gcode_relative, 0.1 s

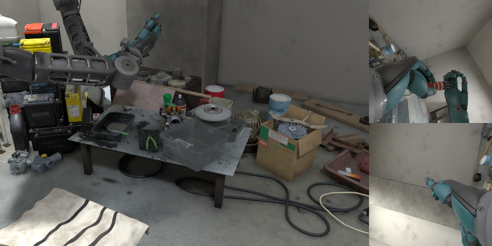R 357 22 404, -37 79 49, 89 45 -3, 0, tips 65 96 80, 23 81 105, 4 84 111, -13 78 105. L 358 50 292, 54 -77 34, -82 -57 0, 15, tips 15 -32 124, 24 -59 124, 7 -65 125, -10 -43 55. Base. Camera 459 -1126 639, 4 89 -46, 100 -4 2

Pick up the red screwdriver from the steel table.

T1 G91 G1 X-1.8 Y3.2 Z-6.7
T2 G91 G1 X0.0 Y0.0 Z0.0 A0.0 B0.0 C0.0 S0.6
